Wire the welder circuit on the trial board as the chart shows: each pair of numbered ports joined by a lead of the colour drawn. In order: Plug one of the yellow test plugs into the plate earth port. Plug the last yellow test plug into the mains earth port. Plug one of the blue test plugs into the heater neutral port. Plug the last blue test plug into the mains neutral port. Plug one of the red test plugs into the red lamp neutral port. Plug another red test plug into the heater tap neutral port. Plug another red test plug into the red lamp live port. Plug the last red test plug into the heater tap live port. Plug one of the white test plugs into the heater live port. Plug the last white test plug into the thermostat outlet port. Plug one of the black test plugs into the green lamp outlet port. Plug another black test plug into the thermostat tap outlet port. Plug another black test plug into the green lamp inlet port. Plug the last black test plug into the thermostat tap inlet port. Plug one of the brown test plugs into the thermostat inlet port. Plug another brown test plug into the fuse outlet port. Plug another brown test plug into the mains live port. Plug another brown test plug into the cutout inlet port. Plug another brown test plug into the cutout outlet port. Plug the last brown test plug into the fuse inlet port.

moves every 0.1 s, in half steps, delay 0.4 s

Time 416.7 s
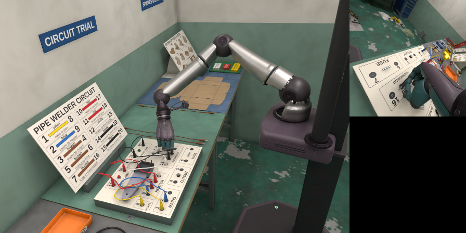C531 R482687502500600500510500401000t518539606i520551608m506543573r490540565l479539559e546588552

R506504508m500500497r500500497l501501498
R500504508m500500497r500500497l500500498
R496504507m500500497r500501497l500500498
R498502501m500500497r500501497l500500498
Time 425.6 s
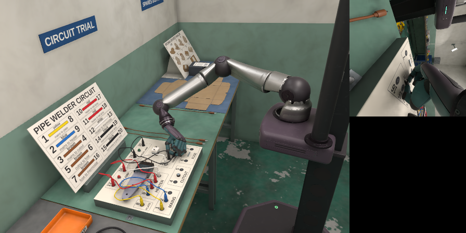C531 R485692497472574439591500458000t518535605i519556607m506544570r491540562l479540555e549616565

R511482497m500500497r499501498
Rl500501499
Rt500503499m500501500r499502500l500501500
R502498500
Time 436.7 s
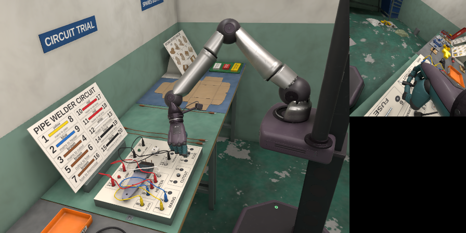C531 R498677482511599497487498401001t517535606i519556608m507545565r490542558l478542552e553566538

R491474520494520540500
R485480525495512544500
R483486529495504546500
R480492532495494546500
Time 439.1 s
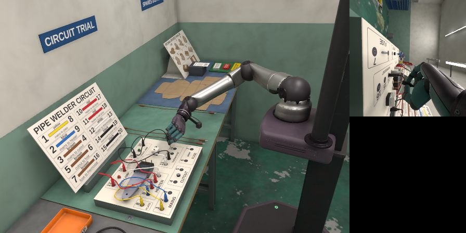C531 R478677503425552458529469410000t518535606i519556608m507545564r490543557l478542552e583632584

R504508491525500508500
R507512489533500510500
R507512489536500511500
R507516489534500511500e484452496
R507518489533500510500e483466494
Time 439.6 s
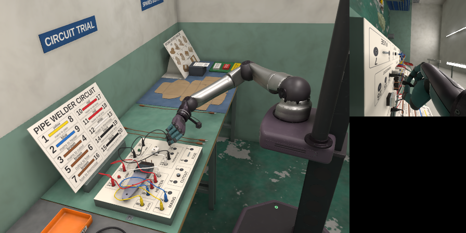C531 R478678502424553461530474408000t518535606i519556608m507545564r490543557l478542552e583630584

R504520491521500507500e487488495
R503518497511500505500
hold
R502504500
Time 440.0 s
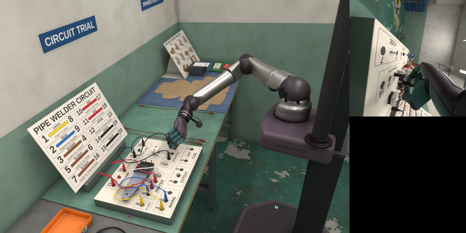C531 R479681501421555471531495405000t518535606i519556608m507545564r490543557l478542552e580622584

hold
hold
R502502499
R504506499
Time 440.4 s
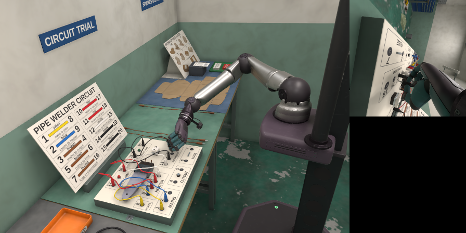C531 R479683501420554474531500405000t518535606i519556608m507545564r490543557l478542552e580622584

R504508501
R504508501
R503508503
R506508501
R506506501
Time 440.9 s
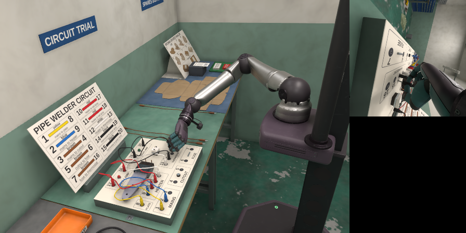C531 R479684501420554474531500405000t518535606i519556608m507545564r490543557l478542552e580622584

R504506501
R504504501
hold
R506500501
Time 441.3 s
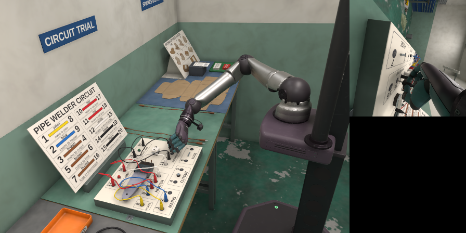C531 R480686501420554474531500405000t518535606i519556608m507545564r490543557l478542552e580624584

R507500504
R509502504
R511502505
R509502504
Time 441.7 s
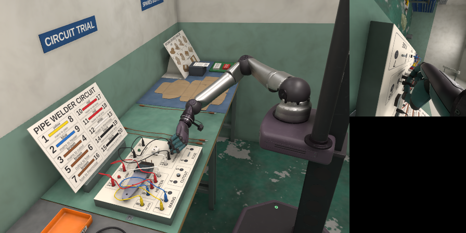C531 R480686501420554474531500405000t518535606i519556608m507545564r490543557l478542552e581624584

R507502504t500504498
R503504503t500505498i501495497
R500504502500500498500t500507497i501494497m500500499l500500499
R498504500504500491500i502493496r500500499
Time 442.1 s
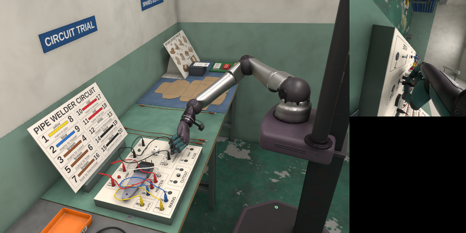C531 R481687502420554474531500405000t518535606i519556608m507545564r490543557l478542552e582624584

R497504497507500481500t501508496
R497504495509500473500t501509496i501491495
R499504498510500467500
R500504500513500466500
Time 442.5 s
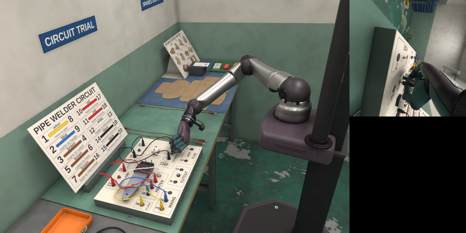C531 R482687502421555474531500405000t517535606i519556608m507545563r490543556l478542551e582624584

R500502500512500468500
R500502502508500477500
hold
R501500502501500494500
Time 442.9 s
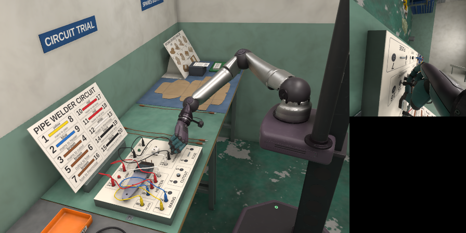C531 R482688502431569477531500405000t516536606i518556608m507545563r490543556l478542551e574612580

R504498501
hold
hold
Rt502507496i502492495m500500501r500500501l500500501
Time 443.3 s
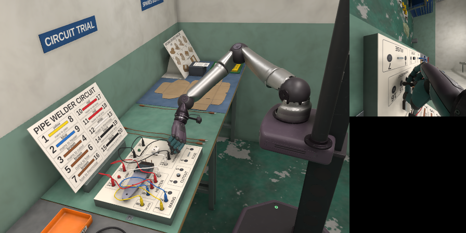C531 R481689502439576480531499405000t516536606i518556608m507545563r490543556l478542551e569606577

Rt502501499i501499498m500499505r500499502
Rt501495500i499506499m500498508r500498505l501499504
Rt501492502i499509500m499500506r500498508l501498505
Rt500492502i499509500m499500507r500499508
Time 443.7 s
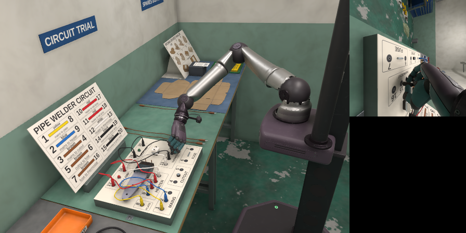C531 R482689502439577480531500405000t516536606i518556608m507545563r490543556l478542551e569605577

Rt500496500i499504500r500500506
Rm500500502r500500505l500500502
Rm500500501
Rl500500502
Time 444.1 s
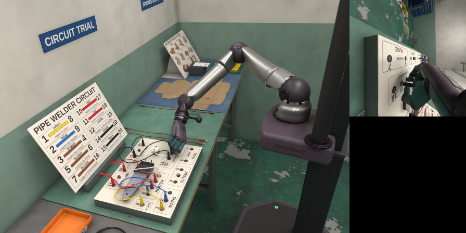C531 R482689503439577480531500405010t518529607i518565608m506544571r490540564l478540556e569605577

hold
R500496498501502494500
R500494498504506483500r500500499l501499501
R499490498507510471500
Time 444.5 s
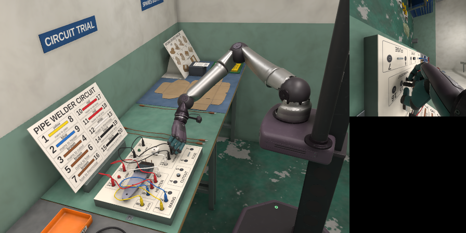C531 R482688503439577480531500405012t518528606i517566608m506543574r490540568l478540558e569605577

R499488498509512463500
R497486497510512461500r500500499
R499486498508512459500
R497486497508512461500
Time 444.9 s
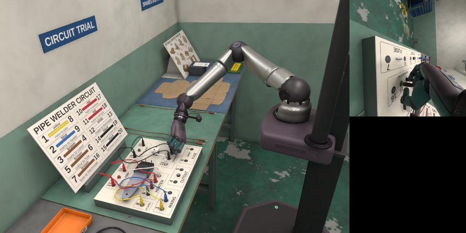C531 R482688503445582483528499404012t518528606i517566608m506543574r490540567l479539560e567601575

R499488498508512461500
R499488498510510461500
R499488498510510461500r499501499
R497488497510512461500
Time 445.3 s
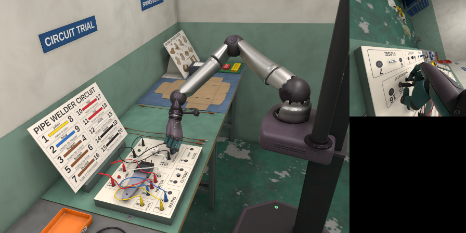C531 R482687502464593490521498402012t518528606i517566608m506543574r490540567l479539560e559592566

R497488497508512459500
R498490500508510467500m500501500
R500494498505506479500
hold
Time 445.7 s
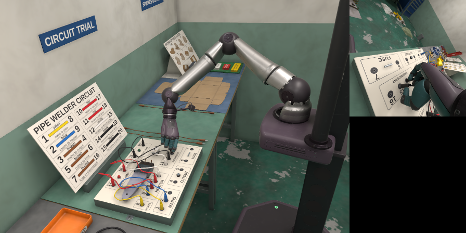C531 R482685502485599496515499401012t518528606i517566608m506543575r490541566l479539560e553588558

R502498500r501500500
hold
Rr501499500
Rt500503500i500497500
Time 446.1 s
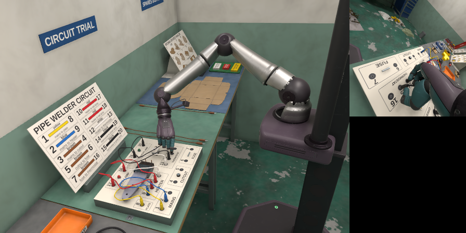C531 R482684502500600500510500401012t518528606i517566608m506544574r489541566l479539560e548587553

R500500502t500505500i501495500
R495502503
R493502502i501495500r499500500
Ri500495500
Rt500502500i500495500m500499500
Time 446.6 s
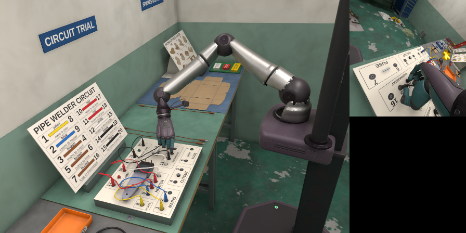C531 R482684502500600500510500401010t518529606i518565608m506544574r491540566l479539560e548587553

Rt500502500i500495500
Rt500503500i501495500
Rt500503500i501495500
R506500501t500503500i501495499
